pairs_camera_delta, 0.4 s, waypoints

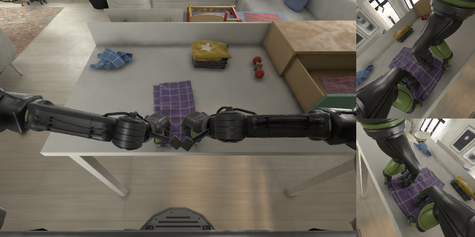R 42 65 585, -6 59 80, -49 -72 49, 32, tips 15 23 125, 21 69 125, 4 70 125, -13 69 122, -27 71 109. L -52 69 582, 5 59 81, -31 78 -55, 31, tips 15 -24 124, 21 -70 125, 4 -71 125, -13 -69 121, -27 -71 109. Base. Head 0 54. Camera 1376, 0 -59 -81

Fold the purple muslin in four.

R: position x=+1 y=+3 z=+2 rotation rx=-0.3 ry=+0.1 rz=+0.0 grip=-14 thumb thumb_x=+0 thumb_y=+8 thumb_z=+0 index index_x=+0 index_y=-8 index_z=+0 middle middle_x=+0 middle_y=-8 middle_z=+0 ring ring_x=+0 ring_y=-8 ring_z=+0 little little_x=+0 little_y=-7 little_z=+0 | L: position x=+0 y=+4 z=+2 rotation rx=-0.5 ry=+0.0 rz=+0.0 grip=-11 thumb thumb_x=+0 thumb_y=-5 thumb_z=+0 index index_x=+0 index_y=+8 index_z=+0 middle middle_x=+0 middle_y=+6 middle_z=+1 ring ring_x=+0 ring_y=+8 ring_z=+0 little little_x=+0 little_y=+8 little_z=+0 | base forward=+0 left=+0 turn_left=+0.0
